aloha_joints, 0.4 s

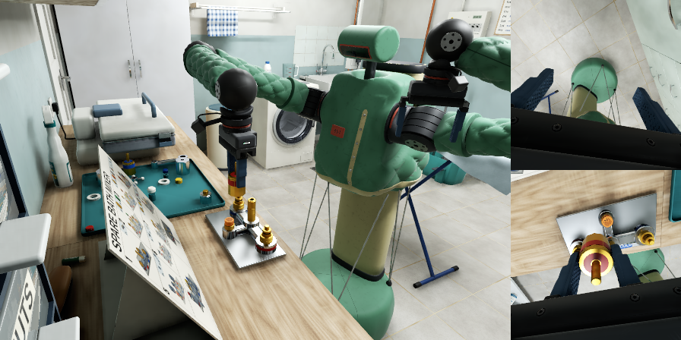R joints 114 17 -101 88 -68 87 -94, 782 90 1053, 0 0 -100, -29 -96 0, 41. L joints 131 78 -90 136 -54 110 -85, 416 362 1157, -1 0 -100, 50 -86 0, 110. Torso joints 528. Base. Camera 1226 622 1384, -63 -66 -41, -73 68 2
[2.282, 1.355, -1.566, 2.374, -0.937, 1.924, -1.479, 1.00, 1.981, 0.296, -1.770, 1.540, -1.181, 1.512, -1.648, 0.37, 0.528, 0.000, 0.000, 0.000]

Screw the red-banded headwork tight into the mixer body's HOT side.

[2.282, 1.352, -1.566, 2.374, -0.936, 1.923, -1.477, 1.00, 1.941, 0.204, -1.786, 1.564, -1.209, 1.439, -1.545, 0.28, 0.528, 0.000, 0.000, 0.000]
